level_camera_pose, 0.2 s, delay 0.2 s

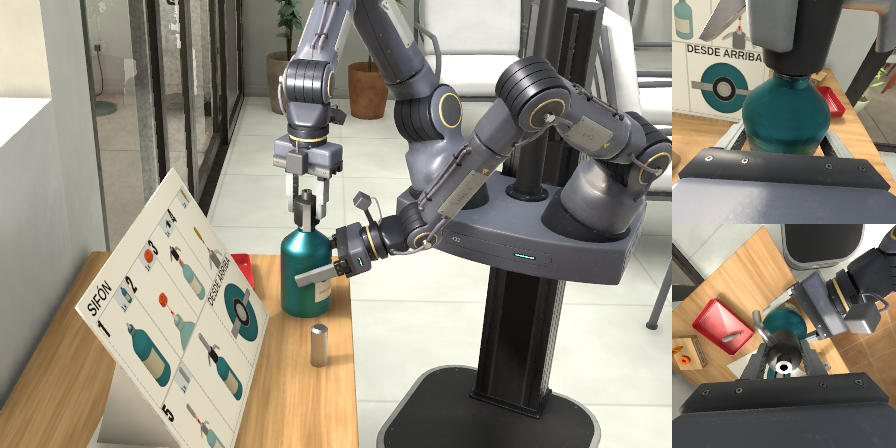R -34 575 1273, 0 100 0, 88 0 -48, 45. L -40 690 1272, -93 37 -3, -4 0 100, 89. Base. Camera 773, 1 43 90, 100 -3 0
R491644568500600500588500452045 L490673568407537497496500600089 B500500500

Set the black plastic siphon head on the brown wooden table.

R491644568500600500593500462034 L490673568407537497496500600078
